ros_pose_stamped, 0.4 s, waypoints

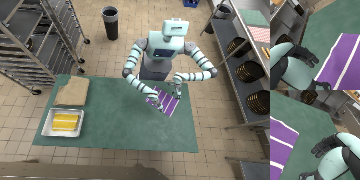R 609 -27 101, -8 8 -99, 73 68 -1, 44, tips 13 11 104, 17 68 105, 3 67 105. L 484 135 100, 7 -11 -99, -84 -54 0, 44, tips 13 -11 105, 18 -68 106, 3 -68 105. Base. Camera 944 -305 1147, -43 5 -90, -3 100 7
right_pose: {position: {x: 0.6088, y: -0.0274, z: 0.1013}, orientation: {x: -0.400, y: -0.915, z: -0.021, w: 0.054}}
right_gripper: {position: 0.0438}
right_thumb: {thumb_x: 0.0127, thumb_y: 0.0111, thumb_z: 0.1044}
right_index: {index_x: 0.0175, index_y: 0.0675, index_z: 0.1053}
right_middle: {middle_x: 0.0033, middle_y: 0.0675, middle_z: 0.1055}
left_pose: {position: {x: 0.4843, y: 0.1345, z: 0.1002}, orientation: {x: 0.876, y: -0.477, z: 0.056, w: 0.031}}
left_gripper: {position: 0.0438}
left_thumb: {thumb_x: 0.0127, thumb_y: -0.0115, thumb_z: 0.1045}
left_index: {index_x: 0.0178, index_y: -0.0679, index_z: 0.1056}
left_middle: {middle_x: 0.0032, middle_y: -0.0678, middle_z: 0.1052}
base: {forward: 0.0000, left: 0.0000, turn_left: 0.000}

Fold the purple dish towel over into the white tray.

right_pose: {position: {x: 0.6078, y: -0.0308, z: 0.1019}, orientation: {x: -0.400, y: -0.914, z: -0.023, w: 0.054}}
right_gripper: {position: 0.0437}
right_thumb: {thumb_x: 0.0126, thumb_y: 0.0114, thumb_z: 0.1043}
right_index: {index_x: 0.0174, index_y: 0.0677, index_z: 0.1053}
right_middle: {middle_x: 0.0033, middle_y: 0.0676, middle_z: 0.1054}
left_pose: {position: {x: 0.4831, y: 0.1309, z: 0.1013}, orientation: {x: 0.876, y: -0.478, z: 0.053, w: 0.029}}
left_gripper: {position: 0.0439}
left_thumb: {thumb_x: 0.0129, thumb_y: -0.0112, thumb_z: 0.1045}
left_index: {index_x: 0.0178, index_y: -0.0677, index_z: 0.1056}
left_middle: {middle_x: 0.0032, middle_y: -0.0686, middle_z: 0.1051}
base: {forward: -0.0121, left: -0.1025, turn_left: 0.169}
